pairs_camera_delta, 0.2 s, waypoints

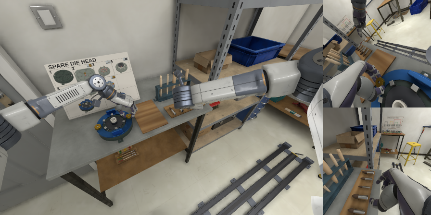R 135 -25 629, -17 23 96, 95 -21 22, 28, tips 15 17 124, 15 77 125, 6 44 74, -10 40 66, -21 39 59. L -176 40 659, 0 72 69, -99 8 -8, 20, tips 20 -28 124, 24 -65 125, 5 -61 125, -10 -43 56, -22 -41 51. Base. Head 0 43. Camera 1380, 0 -73 -68

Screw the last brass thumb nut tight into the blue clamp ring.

R: position x=+0 y=+0 z=-2 rotation rx=+0.1 ry=+0.0 rz=+0.0 grip=-1 thumb thumb_x=+0 thumb_y=+0 thumb_z=+0 index index_x=+0 index_y=+0 index_z=+0 middle middle_x=+0 middle_y=+0 middle_z=+0 ring ring_x=+0 ring_y=+0 ring_z=+0 little little_x=+0 little_y=+0 little_z=+0 | L: position x=+2 y=+3 z=-5 rotation rx=-0.4 ry=+0.6 rz=+1.1 grip=-15 thumb thumb_x=-13 thumb_y=-29 thumb_z=-12 index index_x=-3 index_y=+19 index_z=-7 middle middle_x=+1 middle_y=+12 middle_z=-6 ring ring_x=+0 ring_y=+0 ring_z=+0 little little_x=+0 little_y=+0 little_z=+0 | base forward=+0 left=+0 turn_left=+0.0 | head pan=-0.1 tilt=+0.0
